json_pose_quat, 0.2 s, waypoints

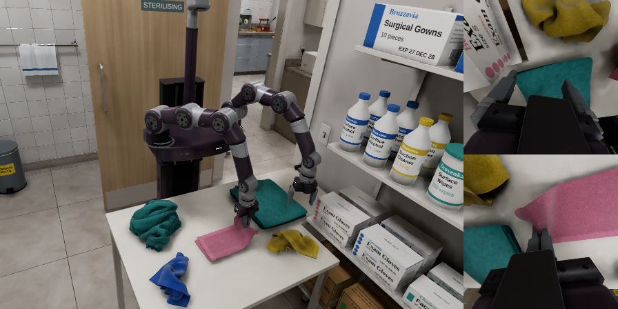R 440 70 872, 0 11 -99, -3 -99 -10, 7. L 490 327 951, -1 -1 -100, -42 -91 1, 94. Base. Camera 1291 -624 1815, -72 49 -48, 51 85 10
{"right": {"position": [0.440, 0.070, 0.872], "rotation": [0.053, -0.998, 0.017, 0.003], "gripper": 0.007}, "left": {"position": [0.490, 0.327, 0.951], "rotation": [0.004, 0.976, -0.217, -0.005], "gripper": 0.094}, "base": [0.000, 0.000, 0.000]}

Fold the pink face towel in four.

{"right": {"position": [0.436, 0.055, 0.887], "rotation": [0.057, -0.998, 0.017, 0.004], "gripper": 0.004}, "left": {"position": [0.490, 0.328, 0.951], "rotation": [0.004, 0.975, -0.222, -0.005]}}
